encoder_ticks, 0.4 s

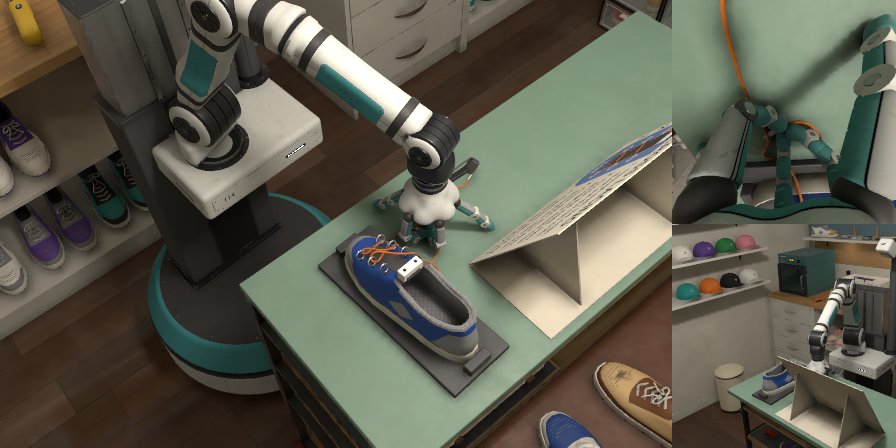R joints -16 17 98 0 65 75, 563 140 1, 0 -1 -100, 52 -86 0, 3, tips 0 -8 133, 108 -35 133, 6 7 134, -7 8 134, -105 -34 136. Torso joints 454. Base. Camera 1087 -420 1114, -48 33 -81, 66 75 -8
1871,2239,3163,2045,2793,2897,3,0,-8,133,108,-35,133,6,7,134,-7,8,134,-105,-34,136,454,0,0,2048

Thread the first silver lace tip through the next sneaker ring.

1872,2239,3166,2045,2790,2896,0,0,-4,131,101,-32,139,3,4,131,-3,3,130,-103,-33,137,454,0,0,2048
